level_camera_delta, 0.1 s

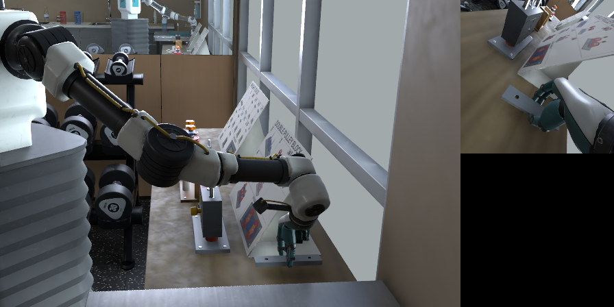R 149 614 1156, 0 100 0, -11 0 99, 26, tips 15 25 124, 24 66 125, 6 66 125, -10 41 57, -22 41 52. Base. Camera 661, 1 30 95, 100 -2 0

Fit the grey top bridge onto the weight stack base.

R499449499496505503486t502525492i498487496m500489496r500502499l501499501 B500500500
